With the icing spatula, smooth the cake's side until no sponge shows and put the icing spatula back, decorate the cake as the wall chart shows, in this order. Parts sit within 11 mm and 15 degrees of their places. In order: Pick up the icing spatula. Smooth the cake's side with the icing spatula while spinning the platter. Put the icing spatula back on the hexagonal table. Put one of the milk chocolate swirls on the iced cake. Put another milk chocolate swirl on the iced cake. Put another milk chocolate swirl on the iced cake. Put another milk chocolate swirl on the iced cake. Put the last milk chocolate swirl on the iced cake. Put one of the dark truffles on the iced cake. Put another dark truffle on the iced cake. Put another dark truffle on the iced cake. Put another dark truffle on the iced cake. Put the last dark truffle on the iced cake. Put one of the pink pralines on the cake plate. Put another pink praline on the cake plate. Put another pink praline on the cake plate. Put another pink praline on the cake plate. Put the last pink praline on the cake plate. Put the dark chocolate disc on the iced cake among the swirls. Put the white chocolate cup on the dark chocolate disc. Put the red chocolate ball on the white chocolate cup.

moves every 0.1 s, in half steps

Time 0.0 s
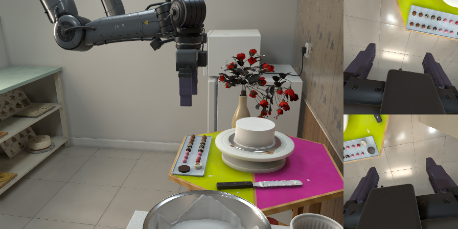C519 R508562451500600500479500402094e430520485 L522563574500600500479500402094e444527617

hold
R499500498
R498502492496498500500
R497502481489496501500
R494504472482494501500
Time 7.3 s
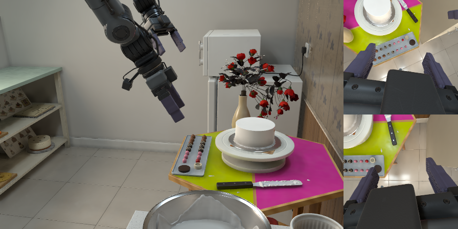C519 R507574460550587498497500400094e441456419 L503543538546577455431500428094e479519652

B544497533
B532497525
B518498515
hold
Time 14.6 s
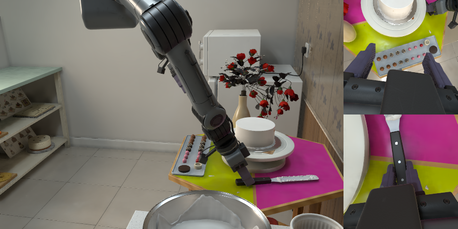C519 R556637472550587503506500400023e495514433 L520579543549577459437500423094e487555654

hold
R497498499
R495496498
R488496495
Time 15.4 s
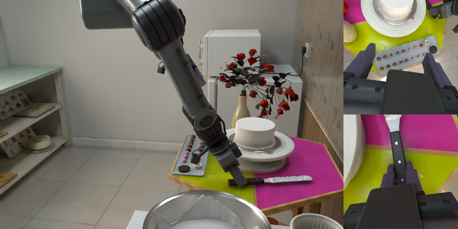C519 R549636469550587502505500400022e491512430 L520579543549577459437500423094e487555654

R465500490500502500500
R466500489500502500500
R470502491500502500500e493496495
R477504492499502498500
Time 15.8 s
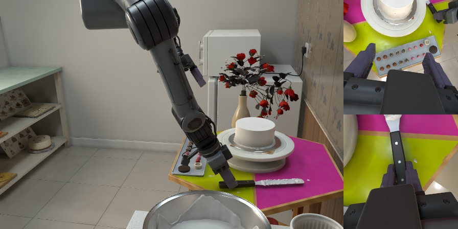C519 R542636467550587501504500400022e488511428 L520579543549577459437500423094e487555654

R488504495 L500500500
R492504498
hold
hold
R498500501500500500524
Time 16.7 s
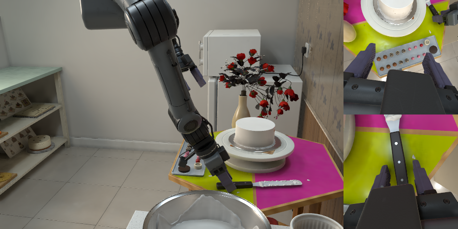C519 R540637466550586501503499400046e487511428 L520579543549577459437500423094e487555654

hold
R504500500
R512500500
R519500501
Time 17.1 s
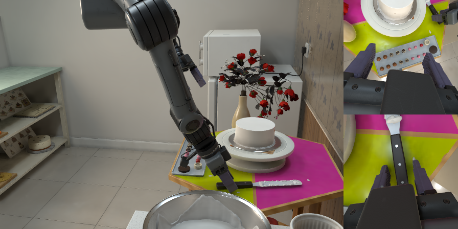C519 R542637467550586501503499400046e487511429 L520579543549577459437500423094e487555654

R525500500
R525500500
R521500500
R514500501
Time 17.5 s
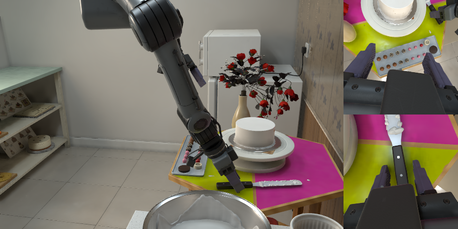C519 R547637467551586501503499400046e489512430 L520579543549577459437500423094e487555654

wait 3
R500500500
R500500500500500500460
R500500500500500500460
R500500500500500500460
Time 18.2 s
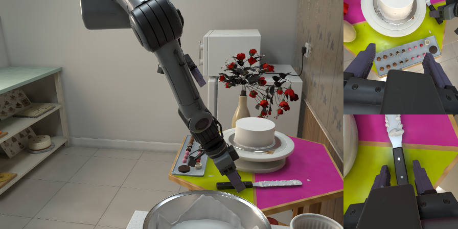C519 R547637467551586501503499400040e490512430 L520579543549577459437500423094e487555654

hold
R500500500500500500468
hold
R500496500
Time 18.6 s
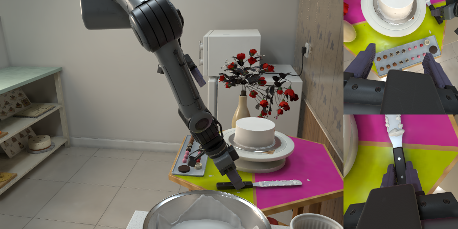C519 R547637467550586501503499400022e490512430 L520579543549577459437500423094e487555654

R500474500
R500448500
R498422501
R497406504
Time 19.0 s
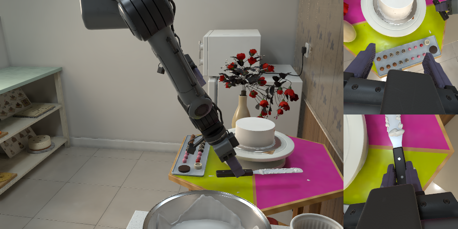C519 R547624467550586501503499400022e485505426 L520579543549577459437500423094e487555654

R497406506
R498416508498494501500
R499434507492476498500
R499448507484456495500
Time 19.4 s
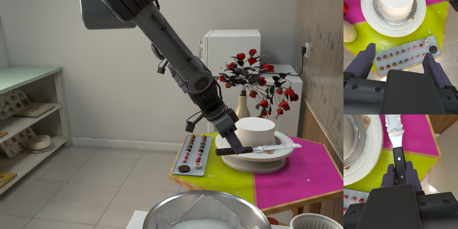C519 R546607469551586503516494401022e476495421 L520579543549577459437500423094e487555654

R498456508479446491500
R499458510476442490500
R498462508475440488500
R500462509475440488500
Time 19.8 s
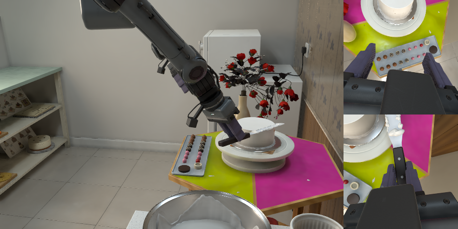C519 R546597471554583512556475421022e469490419 L520579543549577459437500423094e487555654

R499464507474440487500
R499466510475442484500
R499466510474442482500
R499468510473442480500
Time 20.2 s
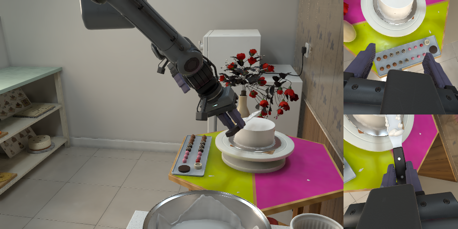C519 R545590473557579521579454459022e463486418 L520579543549577459437500423094e487555654

R498468508473444480500e472490499 Le501500502
R499468510472444479500
R501468511471444477500
R499470510471446477500
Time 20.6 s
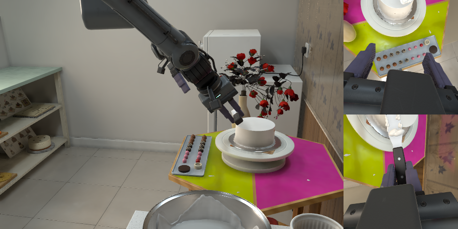C519 R545583475559575529577437506022e457483418 L520579543549577459437500423094e487555654

R499470510473446476500
R499468510472448474500
R500468512471448472500
R500470512470448471500
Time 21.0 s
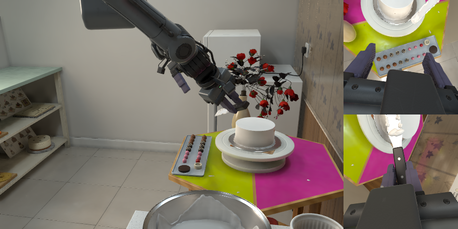C519 R545576477560570538552430548022e453480418 L520579543549577459437500423094e487555654

R500470513471450468500
R500470513471450468500e482494501
R501468515471452468500e480500502
R502468517470452466500e485498501
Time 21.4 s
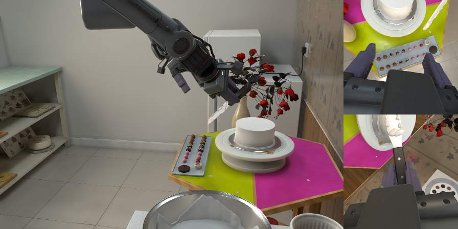C519 R545569481561565545511436576022e449479418 L520579543549577459437500423094e487555654

R501470518471454463500e492494502
R502470520471454463500
R506472524470454462500
R508476527470456462500
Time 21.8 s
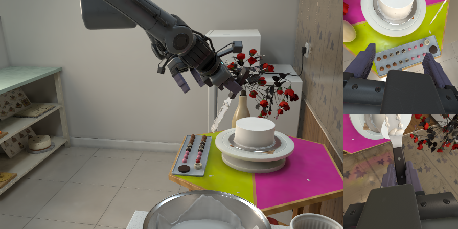C519 R546563485562558553467459585022e448478419 L520579543549577459437500423094e487555654

R512484534471458459500
R516494537471460459500
R519506535473464463500
R521514530477468467500
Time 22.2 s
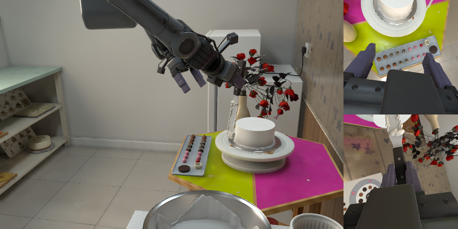C519 R550562493562552559435491575022e454481418 L520579543549577459437500423094e487555654

R520522523486480478500
R518524520494492489500
R511514512498498496500
hold
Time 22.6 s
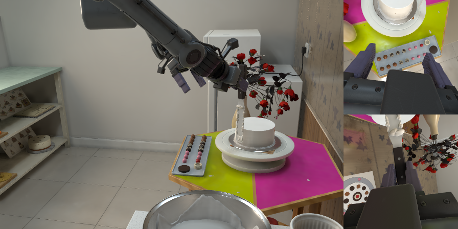C519 R553566497561550561430500571022e462485418 L520579543549577459437500423094e487555654

R499500498
hold
L501502497500500500460
R503502501 L507510483500504500460
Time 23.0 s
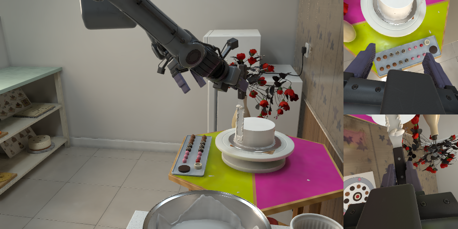C519 R552566497561550561430500571022e462485418 L520579542549577459436500423094e487555654

R504506503 L515520465499510498460
R505510504 L521534447499514498460
R506510506 L530542434497518499460
R507512508498500501500 L532548425497520499460
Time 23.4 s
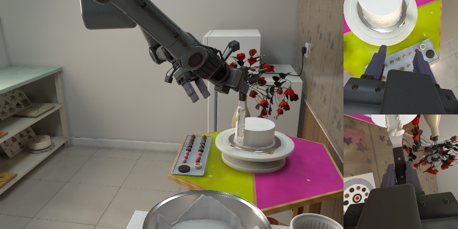C519 R554568498561550561430500571022e464486418 L525587530545576453428499431054e484559645

R508512510 L531550424497522499460
R510510510 L534552424499522498460
R510510510 L534556424499522498467
R509508509 L535558426496524497500
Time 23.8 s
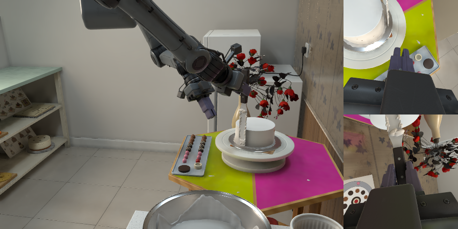C519 R556571500561551561430500571022e468488419 L533599512537575445417500444000e487560631

R507504508499498498500 L535558431496522497500
R506502506 L533560436497520499500
R505502504500500500500 L530560443497520499500
L526552461499518498500
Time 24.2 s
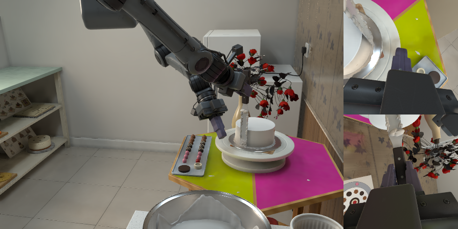C519 R557572501561551561429500571022e470490419 L540613499529573438410500457000e492557617

L520538478499512498500
L510522490500506500500
hold
hold
hold
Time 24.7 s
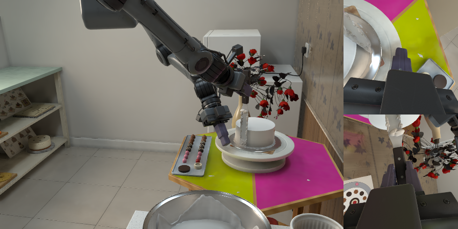C519 R557572501561551561429500571022e470490419 L542617497526573437408500461000e494555612

R500498500500500500504 L501500502
L503502501
L503510501499500498500
L503516501
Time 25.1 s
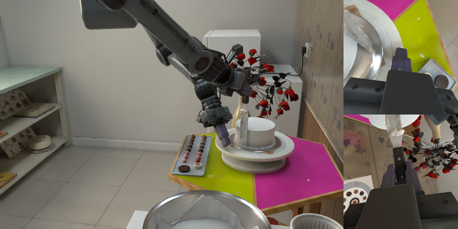C519 R557571501561551561429500571022e470490419 L542618497527573437408500461000e494555612

R501500502502500499500 L500516500
L498510501
R501500502502500499500 L496506509500496500500
L492506518501492502500
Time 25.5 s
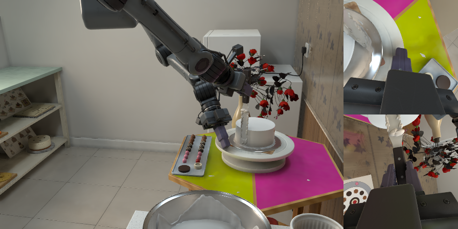C519 R557571502561550561429500571022e470490419 L542619498528572437409500459000e494556612

R498500501 L488506532501488502500
L486506542501484502500
L488506550501482502500
R500500500501500497500 L490506553500480500500
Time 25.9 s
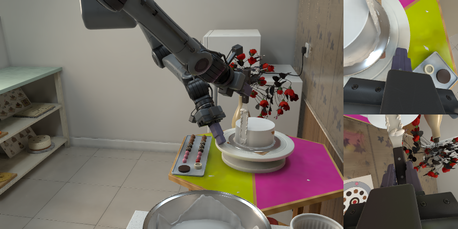C519 R557571502561550561429500571022e470490419 L540619507535572441414500449000e489559621

L496506555502480499500e484510545
L500506555503480501500e486508542
L505506554501480502500e484506538
R500500500502500499500 L510506556501478502500e485504535
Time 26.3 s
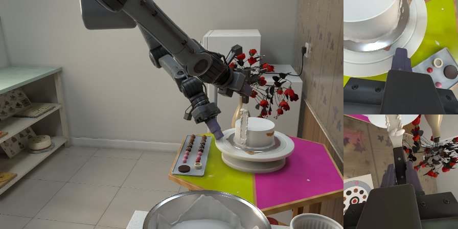C519 R557571502562549562429500571022e470490419 L540619519544573447423500436000e485561630

R500500500 L515506553501478502500
L519506551500480500500
L523506551502480499500
L527506549503480501500
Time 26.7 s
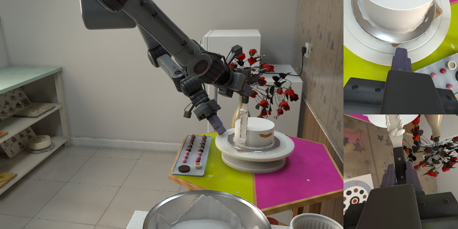C519 R557571502562548562429500571022e470490419 L545619529552572454434500425000e483561636

R500500500501500497500 L532506546501478502500
L535506543500478500500
L538506541502480499500
R501498502 L540506535501480502500
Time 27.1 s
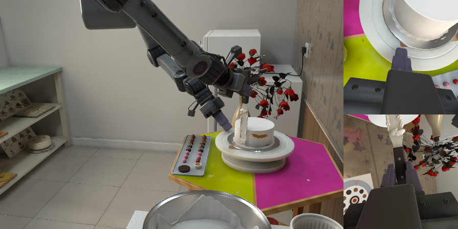C519 R557571502562548562429500571022e470490419 L553619538558572463446500416000e482561639

R501498502502500499500 L541506530501480502500
L538506525501482502500
L530506518501488502500
R500500500 L520506512500494500500e511496496
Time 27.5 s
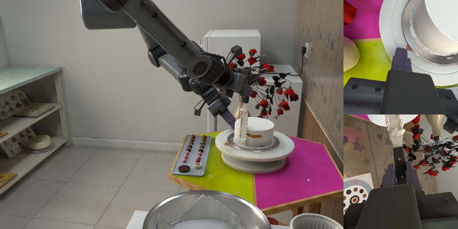C519 R557571502562547562429500571022e470490419 L560619543561573469455499411000e483561637

L511506508
L503504505
L499494503
L499482503
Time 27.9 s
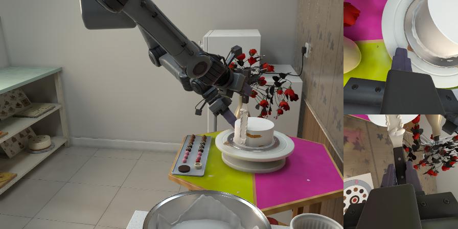C519 R557571502562547562429500571022e470490419 L561618543561573469456499410000e484561637

L500482500
hold
hold
hold
L478496489502506499500
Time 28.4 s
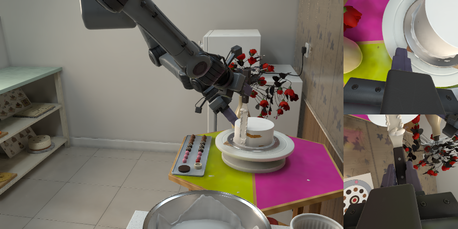C519 R557571502562547562429500571022e470490419 L561617543561573469456500410000e484560638

L454494475502516499500
L439494458500526500500
L433494443500534500500
L437494427500536500500
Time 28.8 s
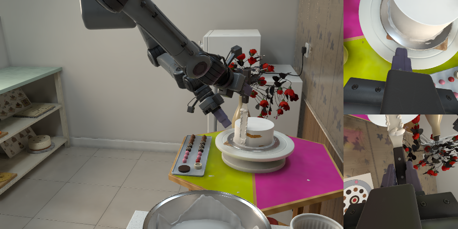C519 R557571502562547562429500571022e470490419 L549615535555573459440501420000e482561639

L446496413500538500500e511502466
L463498407501538502500e521498452
R502500499 L478502405499538503500e525494438
L493504404498538501500
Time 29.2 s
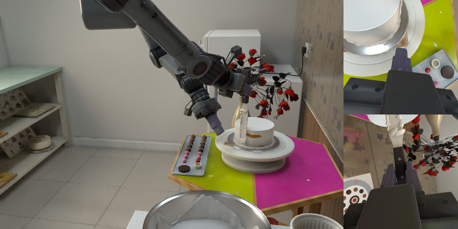C519 R557571502562547562429500571022e470490419 L540615514541573445420500440000e486561628

L506506408500536500500
L518506424500530500500
L520506446500520500500
L512514473501510502500
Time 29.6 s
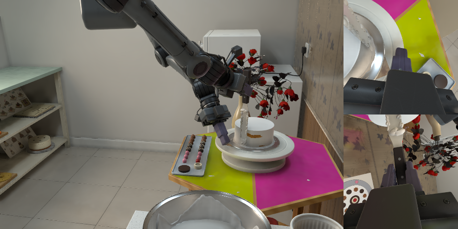C519 R557571502562547562429500571022e470490419 L542617497528573438409501459000e493556613

L502518492
L501516502
L499510503
L498506508
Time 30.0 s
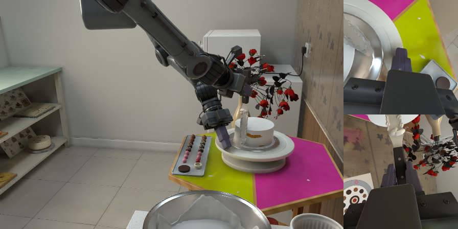C519 R557571502562547562429500571022e470490419 L543619496527573437408500461000e494555610

L492506518500496500500
L488506532500490500500
L485506543500484500500
R501500502502500499500 L487506551502480499500
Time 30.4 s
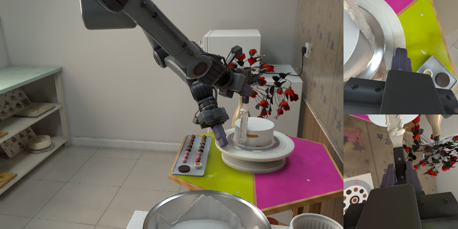C519 R557571502562547563429500571022e470490419 L541619502531572438411500455000e490558617

L490506553503480501500
L494506556501480502500
L499506557501478502500e484508545
R501500502501502497500 L504506557501478502500
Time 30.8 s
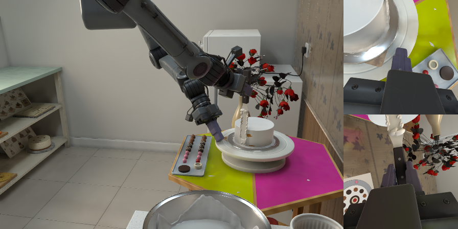C519 R557572502562546563429500571022e470491419 L539619514540573444419500441000e485561627

L510506556501478502500
R501500502502500499500 L515508556502478499500
L518508554502480499500
L524508553503480501500
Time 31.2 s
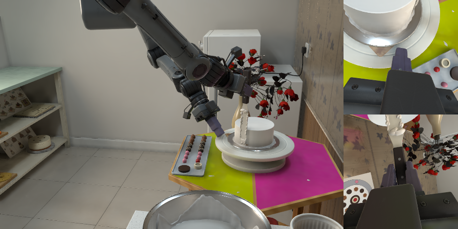C519 R557572502563546563429500571022e471491419 L542619525549572451429500430000e482562634

R501498502501500497500 L528508551501478502500
L533508548501478502500
L536508544503478501500
L539508542503478501500
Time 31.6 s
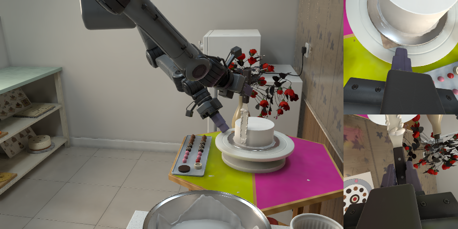C519 R558571502563545563429500571022e471491419 L549619535555573459441500420000e481562638

R500500500502500499500 L542508539501478502500
L542508532500480500500
L538506525502482499500e514496492
L531508519503486501500
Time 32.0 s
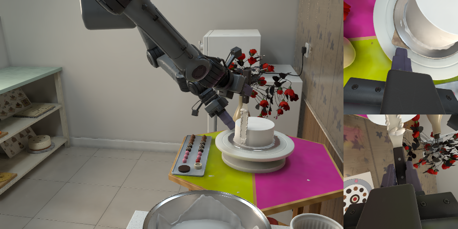C519 R558572502563544563429500571022e471491419 L558619541561572468453500412000e482561637

L523508513501492502500
L510508506
L502504504
L498494501
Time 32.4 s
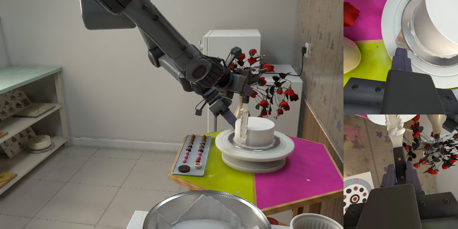C519 R558572502564544563429500571022e471491419 L561619543562573470456500410000e483561637

L499482503
L501482502
R503500501 L500494500
hold
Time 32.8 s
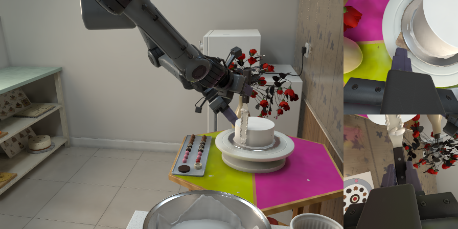C519 R558572502564544563429500571022e471491419 L561617543561573470456500410000e483561637

hold
hold
hold
L482498492500506500500
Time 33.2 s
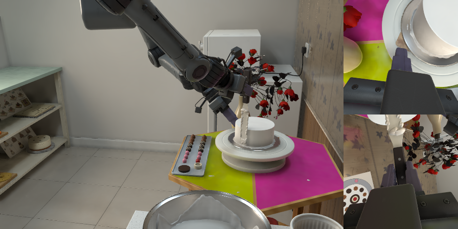C519 R558572502564544563429500571022e471491419 L561617543561573470456500410000e483561637

R498498501 L463496482500512500500
R498500501 L446494468500520500500
L441492455500528500500
L443494442500532500500e502500495
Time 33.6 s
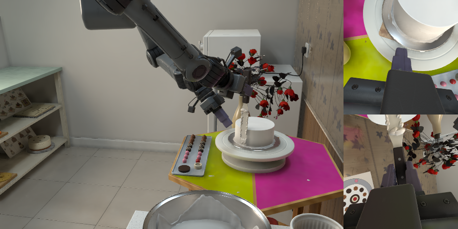C519 R558572502564544563430500571022e471491419 L550615536556573461443500418000e481562639

L447496433500532500500
L459496425500532500500
L468500420500534500500
L480500418498534501500
